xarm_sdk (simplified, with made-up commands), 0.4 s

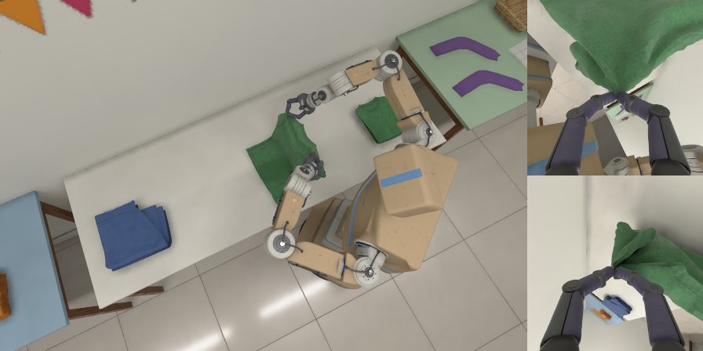R 543 -227 282, 57 16 -81, -80 31 -50, 0, tips 0 -9 145, 0 7 145. L 326 -68 282, -11 -67 -73, 65 -60 46, 0, tips 0 10 144, 0 -6 144. Base. Camera 275 454 1512, 17 -28 -94, -88 -47 -2
right.set_servo_cartesian([542.6, -227.3, 281.8, -148.0, 18.0, -100.3])
right.set_gripper_position(0)
right.move_thumb(0.0, -9.2, 145.0)
right.move_index(0.0, 7.2, 145.2)
left.set_servo_cartesian([325.6, -68.1, 282.3, 148.1, 30.4, 29.8])
left.set_gripper_position(0)
left.move_thumb(0.0, 9.7, 143.9)
left.move_index(0.0, -6.4, 143.9)
base.move(0.0, 0.0, 0.0)

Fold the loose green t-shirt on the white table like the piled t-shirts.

right.set_servo_cartesian([518.6, -259.4, 247.5, -152.1, 13.6, -103.9])
right.move_thumb(0.0, -0.2, 141.0)
right.move_index(0.0, -5.9, 139.0)
left.set_servo_cartesian([302.5, -100.5, 247.8, 147.6, 34.1, 28.6])
left.move_thumb(0.0, -8.7, 134.1)
left.move_index(0.0, 20.8, 126.7)
base.move(0.2, 0.1, 0.0)
